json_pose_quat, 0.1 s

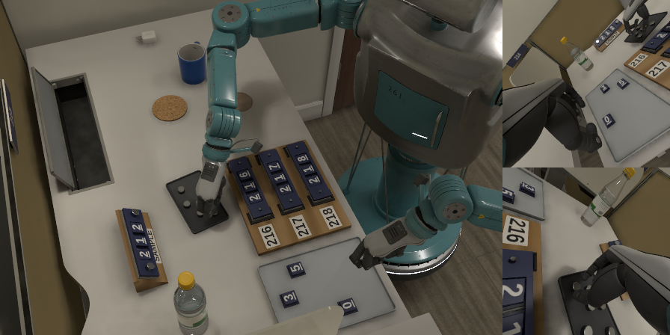R 665 -216 34, 0 0 -100, 96 29 0, 12, tips 15 28 125, 15 66 125, 7 44 75. L 600 188 158, 0 0 -100, -87 50 0, 22, tips 16 -21 107, 16 -73 108, 7 -44 74. Base. Camera 1214 386 1228, -46 -40 -79, -66 75 0
{"right": {"position": [0.665, -0.216, 0.034], "rotation": [0.000, 0.594, 0.805, 0.002], "gripper": 0.012, "thumb": [0.015, 0.028, 0.125], "index": [0.015, 0.066, 0.125], "middle": [0.007, 0.044, 0.075]}, "left": {"position": [0.600, 0.188, 0.158], "rotation": [0.001, -0.502, 0.865, -0.001], "gripper": 0.022, "thumb": [0.016, -0.021, 0.107], "index": [0.016, -0.073, 0.108], "middle": [0.007, -0.044, 0.074]}, "base": [0.000, 0.000, 0.000]}

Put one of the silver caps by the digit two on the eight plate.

{"right": {"position": [0.664, -0.215, 0.024], "rotation": [0.000, 0.576, 0.817, 0.002], "thumb": [0.015, 0.027, 0.125]}, "left": {"index": [0.016, -0.072, 0.108], "middle": [0.007, -0.044, 0.073]}}
